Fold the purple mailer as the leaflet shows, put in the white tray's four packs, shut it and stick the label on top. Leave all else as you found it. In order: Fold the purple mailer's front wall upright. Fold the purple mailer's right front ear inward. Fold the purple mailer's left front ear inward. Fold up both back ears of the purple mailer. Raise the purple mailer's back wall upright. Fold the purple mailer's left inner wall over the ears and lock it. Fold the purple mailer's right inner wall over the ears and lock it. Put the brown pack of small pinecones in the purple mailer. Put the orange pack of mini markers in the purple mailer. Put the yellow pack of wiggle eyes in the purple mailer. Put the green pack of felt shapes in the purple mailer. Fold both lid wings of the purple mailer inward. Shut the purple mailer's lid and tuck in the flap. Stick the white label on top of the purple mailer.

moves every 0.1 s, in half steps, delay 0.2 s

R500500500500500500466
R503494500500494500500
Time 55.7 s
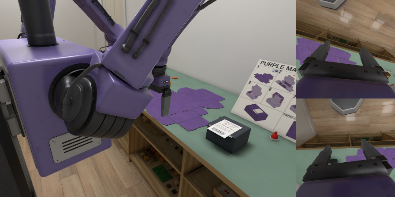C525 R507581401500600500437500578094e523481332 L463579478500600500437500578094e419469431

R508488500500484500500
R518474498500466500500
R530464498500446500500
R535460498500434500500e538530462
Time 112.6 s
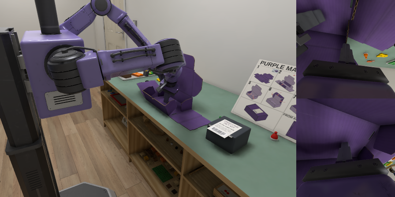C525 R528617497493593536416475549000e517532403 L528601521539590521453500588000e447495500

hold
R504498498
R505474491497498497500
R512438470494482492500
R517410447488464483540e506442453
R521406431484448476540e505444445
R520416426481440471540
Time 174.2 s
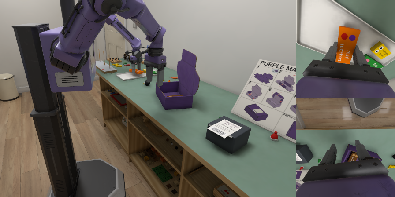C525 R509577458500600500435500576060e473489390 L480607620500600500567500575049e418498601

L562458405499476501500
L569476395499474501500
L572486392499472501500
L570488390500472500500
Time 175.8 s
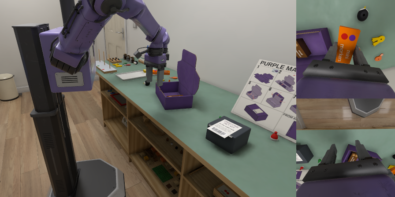C525 R509577458500600500435500576060e473489390 L526592546499600500507500600049e458488552

L546510381500472500500e536538432
L545510385500474500500
L535508407500478500500
L526506431499484499500
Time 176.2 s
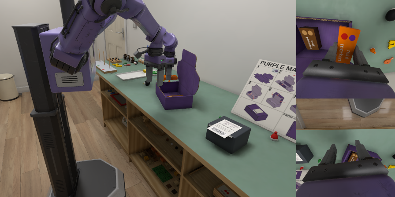C525 R509577458500600500435500576060e473489390 L534594525499600500490500599049e465495540

L513502463
hold
hold
hold
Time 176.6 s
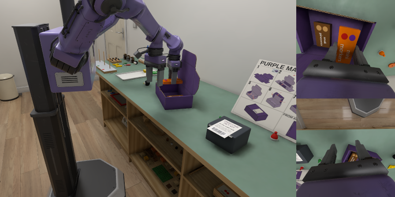C525 R509577458500600500435500576060e473489390 L538595516499600500483500599049e467499534

hold
L501538501
L500576503e526540511
L500600503e533554512
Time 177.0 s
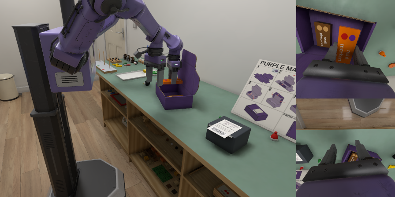C525 R509577458500600500435500576060e473489390 L538596516500600500483500599049e468499534

L500596503e529552508
L499574501e521542501
L497552500
L500530500
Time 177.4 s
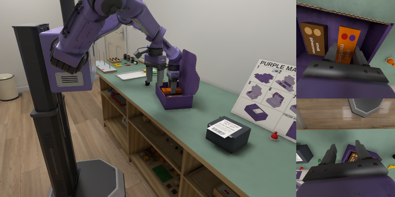C525 R509577458500600500435500576060e473489390 L538613516499600500483500599049e473508535

L500520500
L501510501
L500506500501500499515
hold
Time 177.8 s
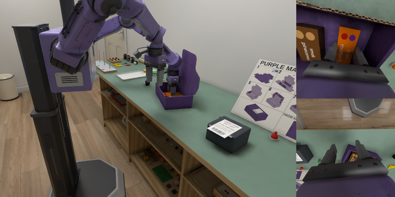C525 R509577458500600500435500576060e473489390 L538618516500600500483500599049e474511535

hold
hold
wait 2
L500480500
L500458500
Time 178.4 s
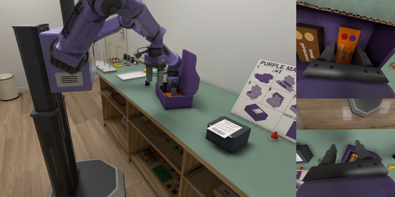C525 R509577458500600500435500576060e473489390 L538618516500600500483500599064e474511535

L500424500
L499398501
L496380510
L491380521
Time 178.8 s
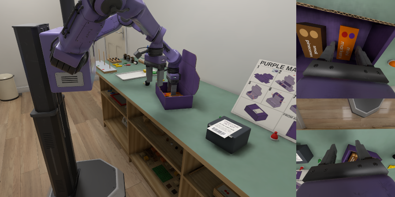C525 R509577458500600500435500576060e473489390 L538609516500600500483500599064e471504535

L480406553499498501500
L467440584499496501500
L458472612499494501500
L454490622
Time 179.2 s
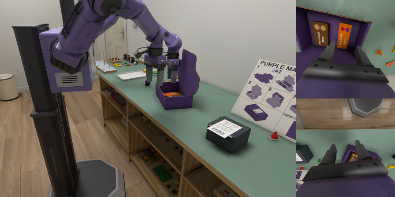C525 R509577458500600500435500576060e473490390 L536590522501600500482500598064e463493541

L454498622501496501500
L454502622501494501500
L457504622e467484567
L458506623501494501500e470492570
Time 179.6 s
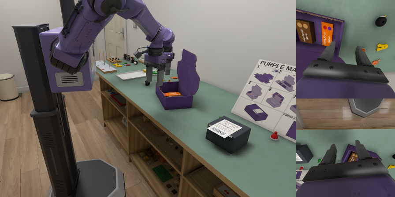C525 R509577458500600500435500576060e473490390 L528588543500600500479500598064e457487553

L463510624
L467514625500496500500
L470516625500496500500
L470516625500494500497
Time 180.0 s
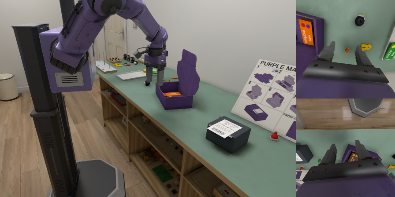C525 R509577458500600500435500576060e473490390 L520589565500600500476500597064e451486565

L470516625
L470516625501496501497
L470516625501496501500
L471516624503496500497
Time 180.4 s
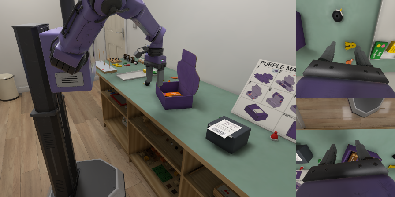C525 R509577458500600500435500576060e473490390 L515592587500600499474501596058e447489576

L470516625503496500500
L470516625501494499497
L470516625e481542559
L471516624500496500500e483548556
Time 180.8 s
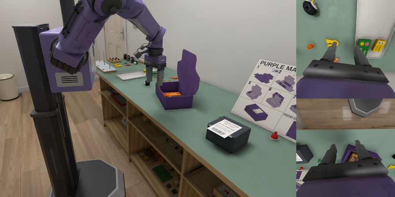C525 R509577458500600500435500576060e473490390 L509595610500600500471500596052e444494586

L471516624501496501500e487552551
L472514620501496501500
L477512597503496500500
L484508570501496499497
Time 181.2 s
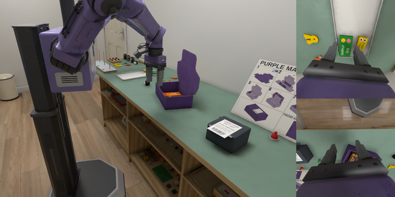C525 R509577458500600500435500576060e473489390 L504598632500600499469500595052e441503596

L491504538
hold
hold
hold
